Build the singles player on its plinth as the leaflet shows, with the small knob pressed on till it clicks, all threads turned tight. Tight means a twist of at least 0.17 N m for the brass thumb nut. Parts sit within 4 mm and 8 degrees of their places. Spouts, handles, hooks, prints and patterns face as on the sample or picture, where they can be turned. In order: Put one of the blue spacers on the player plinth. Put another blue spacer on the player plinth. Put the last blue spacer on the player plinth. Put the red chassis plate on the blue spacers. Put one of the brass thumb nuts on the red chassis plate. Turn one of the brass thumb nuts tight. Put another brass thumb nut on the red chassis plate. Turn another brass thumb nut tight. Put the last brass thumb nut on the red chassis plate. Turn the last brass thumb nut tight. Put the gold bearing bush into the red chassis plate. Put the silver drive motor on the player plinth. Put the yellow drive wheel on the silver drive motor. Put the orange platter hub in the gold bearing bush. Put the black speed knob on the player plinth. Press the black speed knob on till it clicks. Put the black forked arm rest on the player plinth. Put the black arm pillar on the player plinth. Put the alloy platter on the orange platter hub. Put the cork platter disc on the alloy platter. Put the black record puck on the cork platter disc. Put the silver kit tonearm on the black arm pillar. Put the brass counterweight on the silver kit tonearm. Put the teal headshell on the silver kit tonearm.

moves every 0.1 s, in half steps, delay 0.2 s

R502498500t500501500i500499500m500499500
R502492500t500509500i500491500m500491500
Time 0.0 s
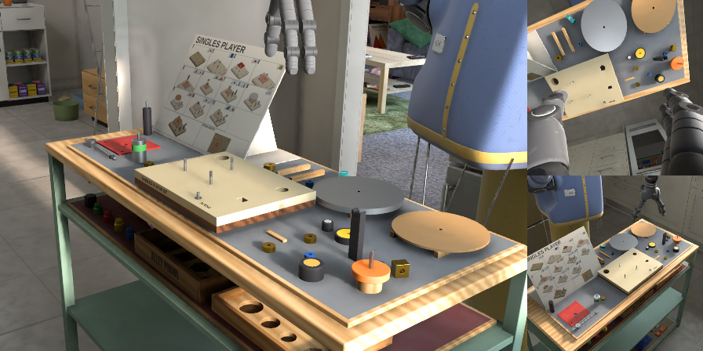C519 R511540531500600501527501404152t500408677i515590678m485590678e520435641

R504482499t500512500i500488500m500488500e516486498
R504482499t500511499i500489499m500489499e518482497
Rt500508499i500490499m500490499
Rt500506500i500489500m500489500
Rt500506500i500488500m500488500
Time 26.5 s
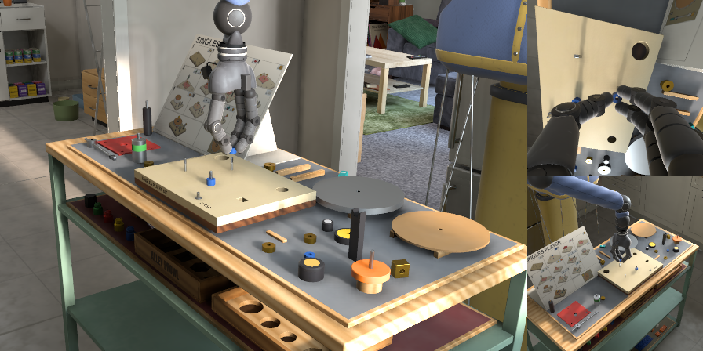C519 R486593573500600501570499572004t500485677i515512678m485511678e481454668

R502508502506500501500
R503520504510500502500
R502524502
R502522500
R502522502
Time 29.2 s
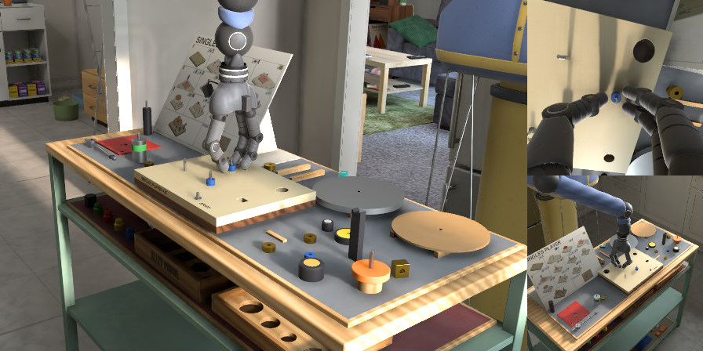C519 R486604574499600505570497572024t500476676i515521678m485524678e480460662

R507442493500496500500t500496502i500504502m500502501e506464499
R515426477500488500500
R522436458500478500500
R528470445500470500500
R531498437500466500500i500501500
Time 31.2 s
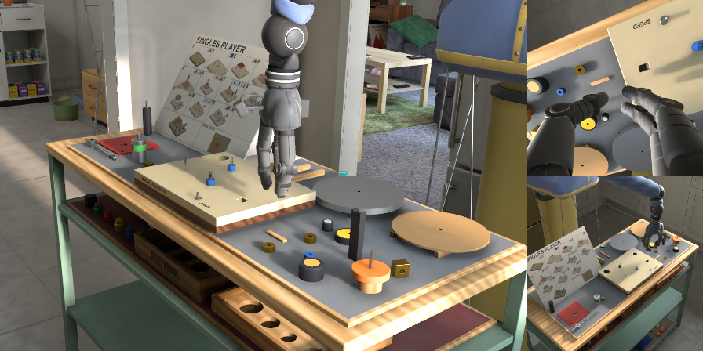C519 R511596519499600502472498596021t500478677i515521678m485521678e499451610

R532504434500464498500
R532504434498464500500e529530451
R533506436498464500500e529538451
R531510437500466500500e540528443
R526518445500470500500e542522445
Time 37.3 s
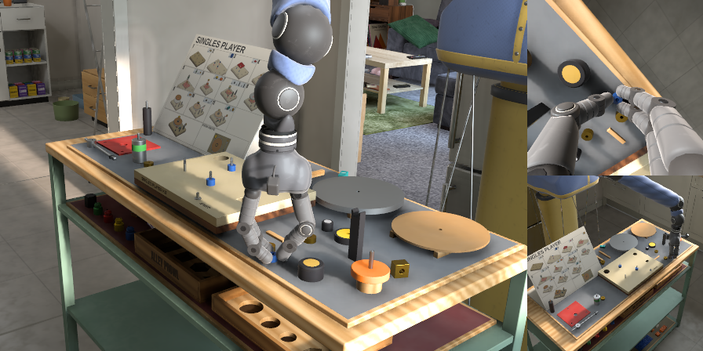C519 R509614488500600501401500514004t500486676i515511678m485514678e516468582

R477438548
R464448570500504500500
R456466584502506500500
R453478590502506500500
R451480590502506500500
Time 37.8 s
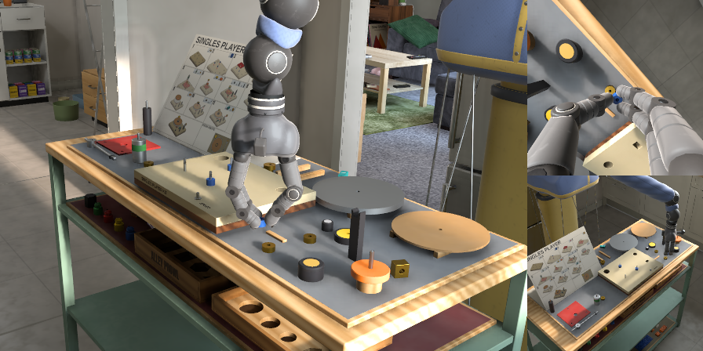C519 R502602500500600500401499517004t500486676i515511678m485514678e508457592

R454482592500506500500
R453480590500506500500
R454482592502508498500
R454482592502508500500e457510590
R452480592502506500500e458514596
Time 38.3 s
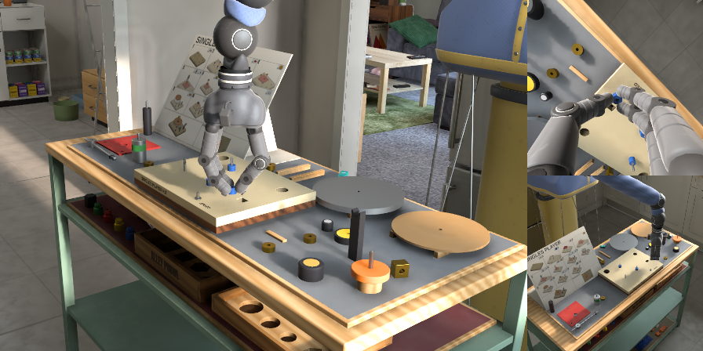C519 R489597525500600500403500522004t500486676i515511678m485514678e496450615

R452482592502506500500t500504499m500495498e469502586
R451480590502506500500e478488580
R455480590502506500500e480494580
R455482590500506500500e474518595
R453484590500506500500e476522597
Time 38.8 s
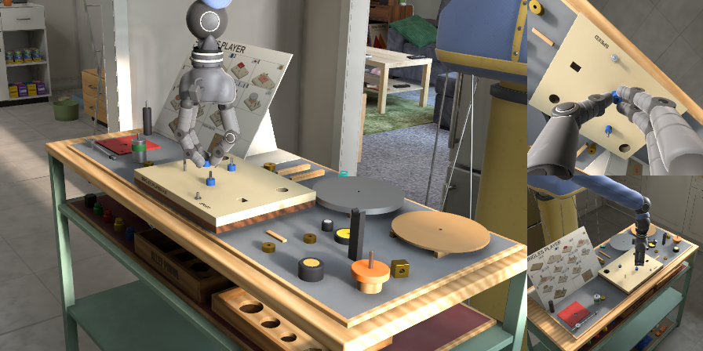C519 R475592551500600501404500528004t500485677i515511678m485513678e486448641

R456494584502506500500
R468502566502504500500
R483512535
R496516511
R502510500
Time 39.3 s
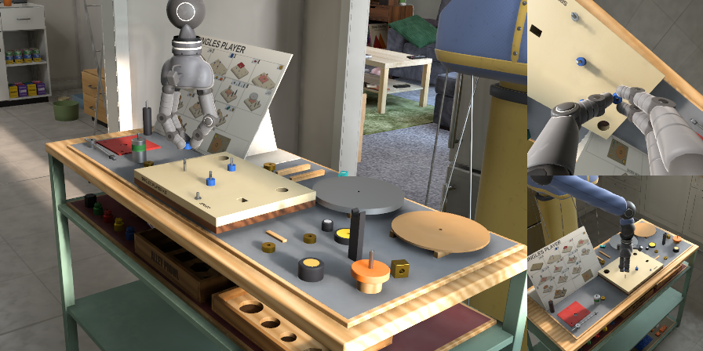C519 R463591572501600500406500533004t500485677i515511678m485513678e482450664

R504500499500502502500
hold
hold
hold
hold
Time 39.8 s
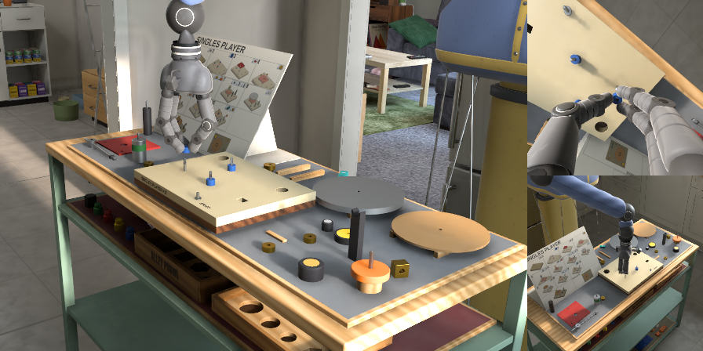C519 R463593572500600501406500534004t500485677i515511678m485513678e481451665

hold
R501508494
R498518488
R498522490
R502522498
R504520501
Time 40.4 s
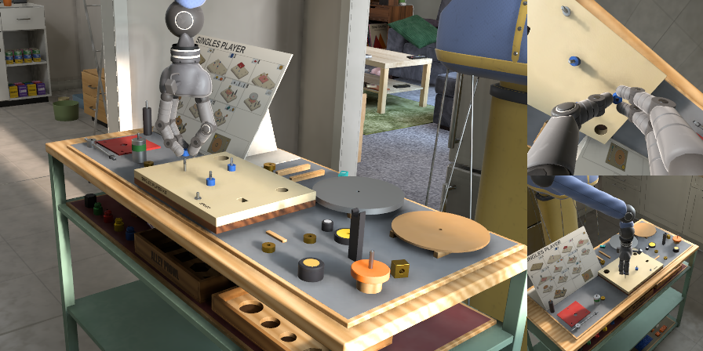C519 R463596571500600501406500533004t500485677i515511678m485513678e481453663

R504520501
R504520499
R502520500
R502512500
hold
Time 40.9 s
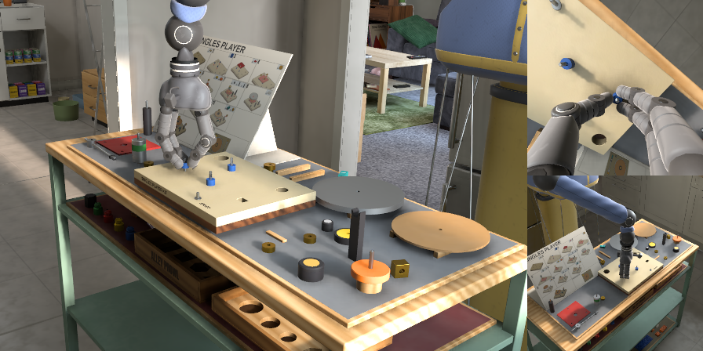C519 R462602571500600501406500534004t500485677i515511678m485513678e481457661

hold
Rt500502499i500499500m500498499
Rt500499500i500499500m500499500
Rt500498500i500501500m500501500
Rt500497500i500503500m500503500
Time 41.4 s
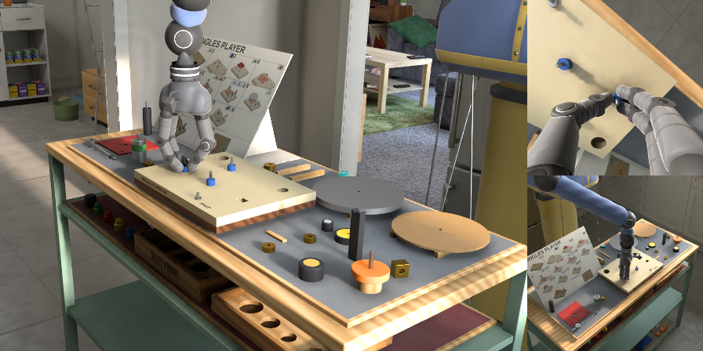C519 R462604571500600501406500534004t500486676i515511678m485514678e480458661

Rt500496500i500505500m500504500
Rt500493500i500509500m500508500
Rt500492501i500510500m500508500
Rt500492501i500510500m500508500
Rt500493502i500507501m500506501
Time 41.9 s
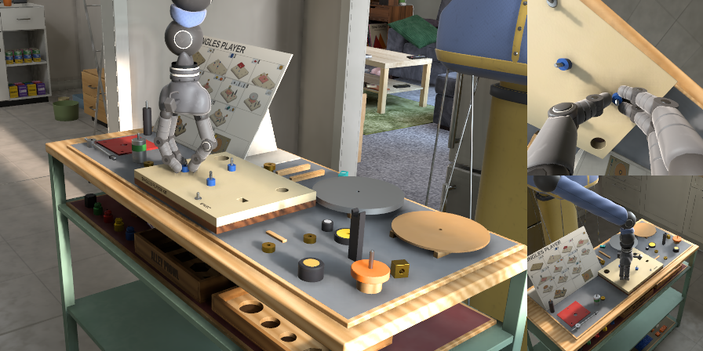C519 R462604571500600501406500534011t500482676i515515677m485517677e480458661

Rt500496501i500501501m500500501
Rt500503500i500497500m500497500
Rt500510497i500492498m500492498
Rt500517494i500487496m500488496
Rt500512496i500490497
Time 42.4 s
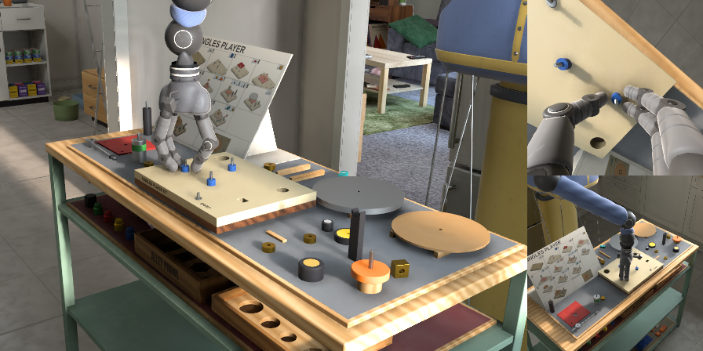C519 R462604571500600501406500534024t500477676i515523678m485523678e480458661

Rt500492503i500505502m500504502
R500494502t500489504i500509503m500507503
R502490502t500488504i500509503m500508503
R504482499t500491502i500503501m500503501
R504476499t500496501
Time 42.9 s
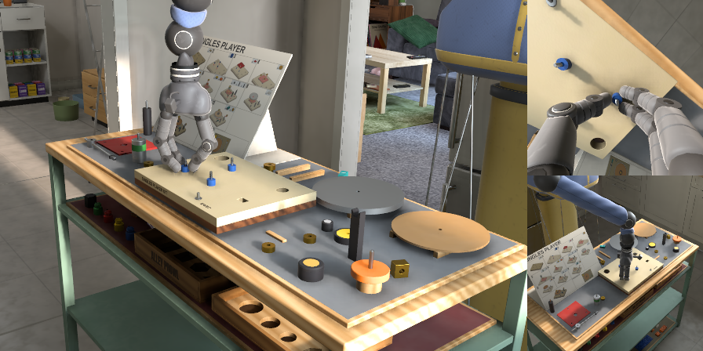C519 R462604571500600501406500534011t500483675i515516677m485517677e480458661

R502474500t500502499m500499500
R504480499t500504499
R504490499
hold
hold
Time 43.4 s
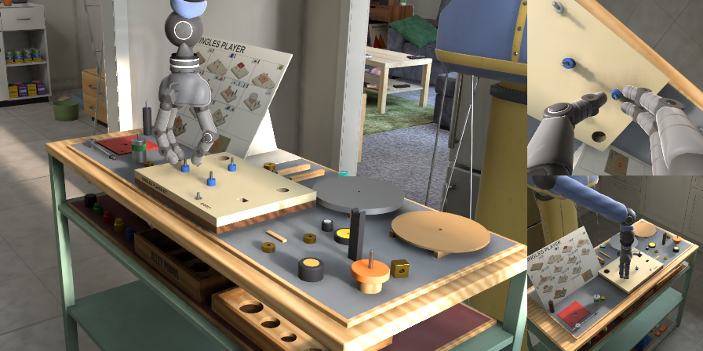C519 R462599571500600500406500534023t500476677i515522678m485521678e481455662

hold
Rm500501500
Rt500491503i500509503m500510503
Rt500473506i500531506m500531506
Rt500446504i500554503m500554503
Rt500443497i500555497m500555497
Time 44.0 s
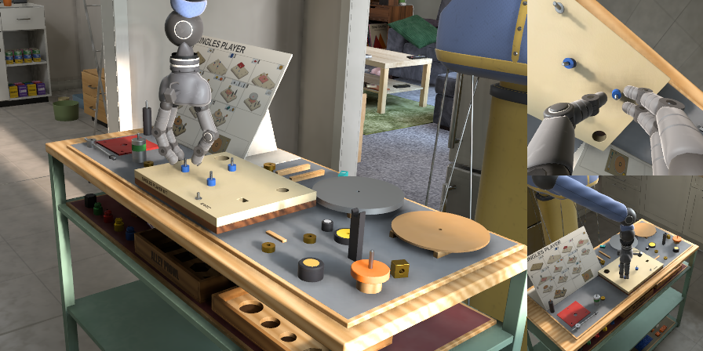C519 R462599571500600501406500534033t500472679i515527680m485527680e481455662

Ri500538494m500538494
Rt500481494i500519495m500519495
hold
hold
R500478502500504502500t500503499i500497499m500497499
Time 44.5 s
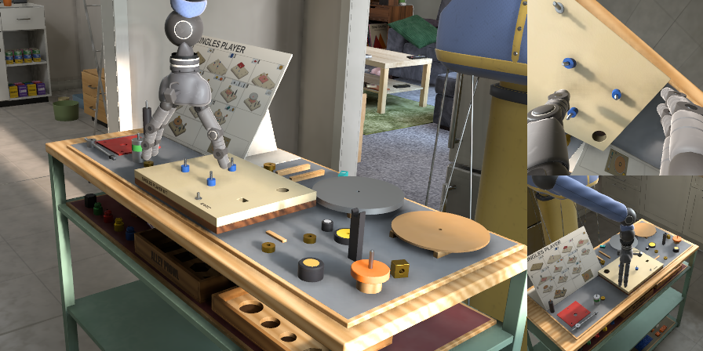C519 R462599571500600501406500534152t500410677i515589679m485589679e481455662

R499462504500512502500t500512500i500489500m500489500
R494464511500524502500t500512500e502488510
R490476516500534500500t500510499i500490499m500490499
R488486516502536500500t500507499i500490499m500490499
R486492516502538502500t500506500i500490500m500490500
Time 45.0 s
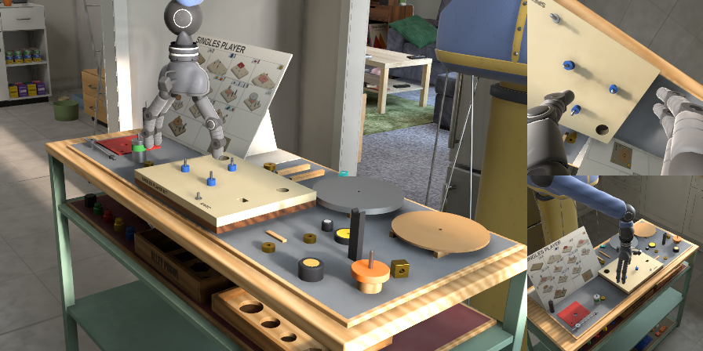C519 R461594573499600501411498546136t500420677i515579679m485579679e481452665

R486492514500538502500t500506500i500488500m500489500
R488492516500538502500t500506500i500488500m500488500
R491494518502536502500t500507500i500489500m500489500
R488496516502536502500t500508500i500488500m500488500
R488496514502536502500t500508500i500488500m500488500
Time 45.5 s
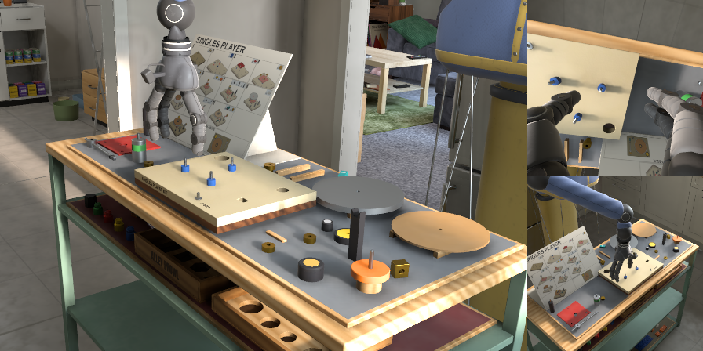C519 R457592577498600502433497574109t500431677i515561678m485562678e480454670

R488496516502538502500t500509500i500490500m500490500
R486496516500538502500t500509500i500495500m500495500
R489498518500536502500t500509500i500497500m500497500
R489498518502536500500t500509500e498510502
R488498516502538500500t500501500i500496500m500496500
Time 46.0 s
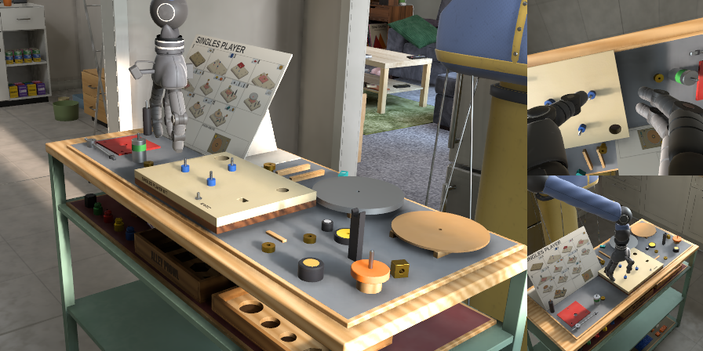C519 R452592582498600504463496593082t500444677i515548678m485548678e480457673

R488496514502538502500t500510499i500490499m500489499
R488498516502538502500t500503500i500498500m500498500
R486496516502538502500t500511499i500495499m500495499
R488498516502536500500t500499500i500505500m500506500
R488498516502536500500m500505500
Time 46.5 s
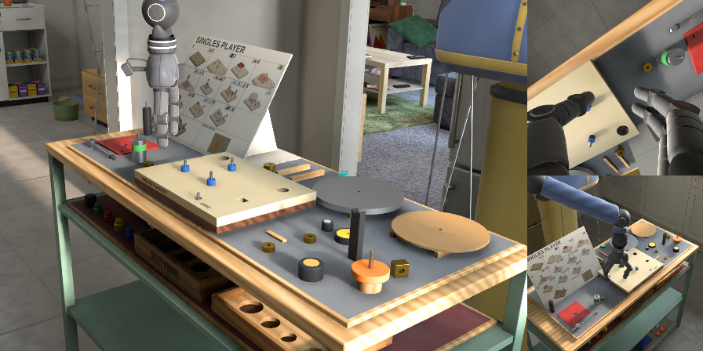C519 R448592586500600506498494600066t500453676i515542678m485542678e479460676

R489498518502536500500
R488496516500538500500
R488496516500538502500
R488498516502536502500e498512502
R488498516502538500500e498512500
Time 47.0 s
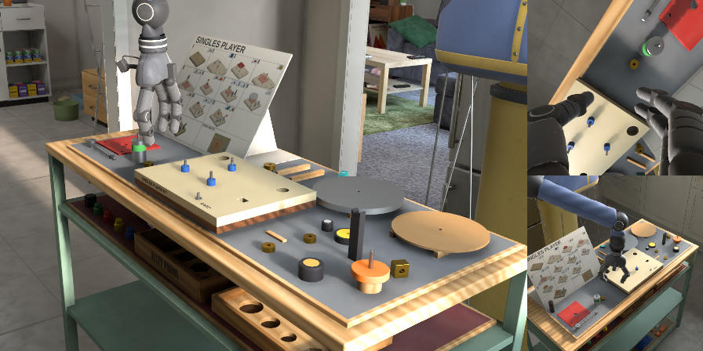C519 R444592591502600506533493594071t500453676i515546678m485546678e479463679

R488498516502538500500e499514504
R487498518502538500500e499516506
R486496516502536500500e499516506
R488496516502536500500e499514504
R489498518502538500500e499514506
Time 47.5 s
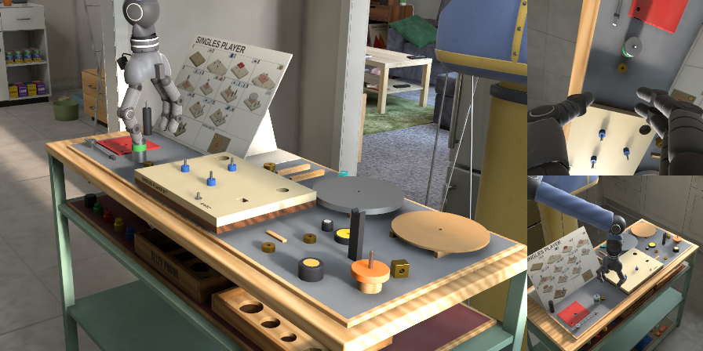C519 R440592595505600507564492576071t500453676i515546678m485546678e479465682

R488498516500538500500
R488498516500536500500
R488498516500536498500
R489498518502536498500
R487496518502538500500e499512506
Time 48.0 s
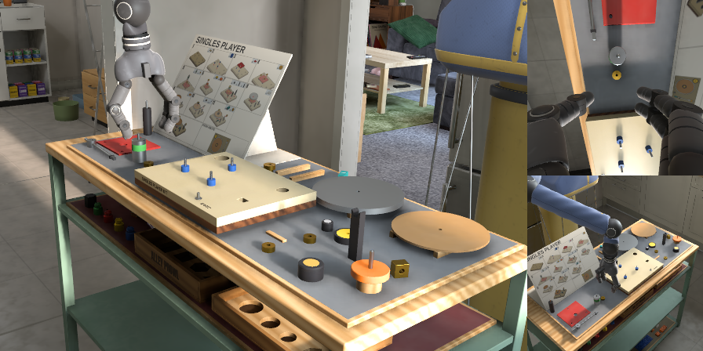C519 R436593600508600505587491549071t500453676i515546678m485546678e478468685

R488496516500538500500e501496504
R488498516500538500500e501492504
R488496516500536500500e501502504
R486494516500536500500
R489498518500538498500
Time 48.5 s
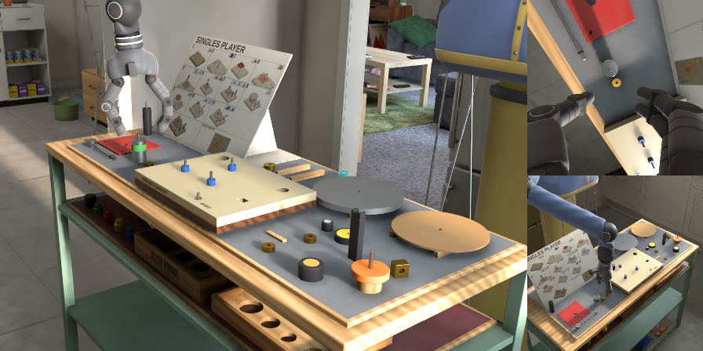C519 R432593604510599503598490515071t500453676i515546678m485546678e479468689

R489498518500538498500
R489498518500538500500
R488496516500536500500
R489496518500536500500
R489498518500538498500
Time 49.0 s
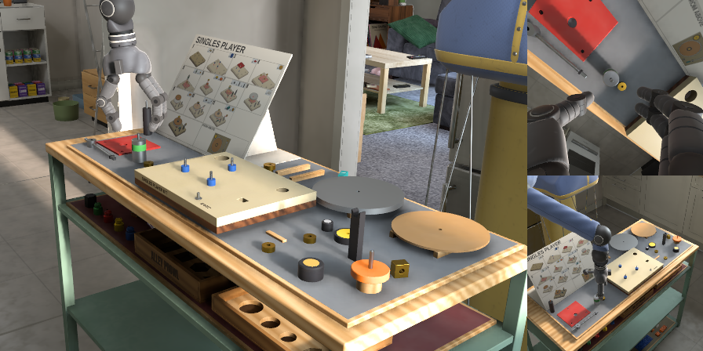C519 R428593609511599499597489480071t500453676i515546678m485546678e479471694

R488498516500538498500
R486498516500538500500e500510514
R487496518498538500500
R489496518498536500500
R491498518500536500500
